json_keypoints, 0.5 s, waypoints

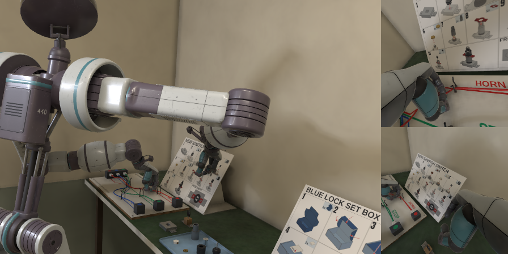R 482 -391 1005, -3 32 -95, 99 -13 -8, 9, tips 24 37 133, 26 79 135, 9 54 93. L 656 -48 816, -8 -14 -99, -100 1 8, 0, tips 25 -49 133, 28 -64 135, 9 -56 78. Base. Camera -975 -981 1481, 90 41 -17, 42 -91 6
{"right": {"points": [486.0, -429.2, 1118.7, 467.5, -389.0, 1006.2, 496.6, -392.9, 1003.8], "thumb": [24.1, 36.9, 132.9], "index": [26.2, 79.1, 134.8], "middle": [8.7, 54.4, 92.8]}, "left": {"points": [665.8, -31.5, 933.9, 646.1, -48.3, 816.3, 666.0, -48.6, 814.7], "thumb": [24.7, -48.7, 132.9], "index": [27.9, -64.3, 135.0], "middle": [8.8, -55.7, 78.5]}, "base": [0.0, 0.0, 0.000]}

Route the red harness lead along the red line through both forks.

{"right": {"points": [485.9, -428.7, 1119.2, 467.5, -388.5, 1006.7, 496.6, -392.4, 1004.4], "thumb": [24.2, 36.4, 133.0], "index": [26.2, 78.5, 134.9], "middle": [8.7, 54.9, 92.7]}, "left": {"points": [661.9, -30.7, 934.0, 641.2, -45.2, 816.3, 661.0, -43.8, 814.3], "thumb": [24.7, -54.9, 129.3], "index": [28.9, -58.0, 131.3], "middle": [8.8, -55.5, 78.4]}}
